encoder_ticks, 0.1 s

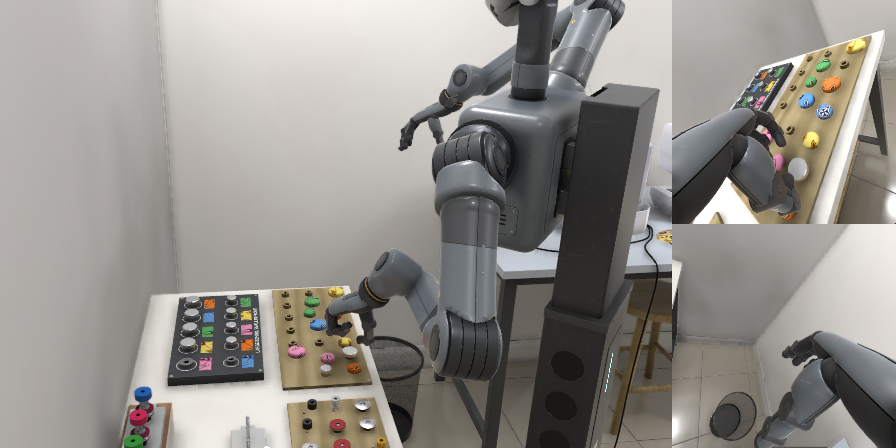R joints 18 140 -52 123 -34 14 156, 443 -413 306, 0 0 -100, 100 0 0, 96, tips 17 -13 122, 29 106 123, 6 107 125, -18 107 121. L joints -24 45 -49 132 -27 -65 69, 318 156 43, 0 0 -100, -100 -8 0, 22, tips 17 -20 108, 26 -73 109, 6 -44 75, -13 -40 66. Torso joints 689. Base. Camera -337 1243 818, 50 -78 -37, -84 -54 2
2257,3637,1456,3442,1663,2207,3820,96,17,-13,122,29,106,123,6,107,125,-18,107,121,1774,2560,1487,3548,1742,1309,2836,22,17,-20,108,26,-73,109,6,-44,75,-13,-40,66,689,0,0,2048

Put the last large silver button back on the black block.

2257,3637,1456,3442,1663,2207,3820,96,17,-13,122,29,106,124,6,107,125,-18,107,121,1772,2556,1484,3536,1738,1318,2840,22,17,-20,108,27,-73,108,6,-44,75,-13,-40,66,689,0,0,2048
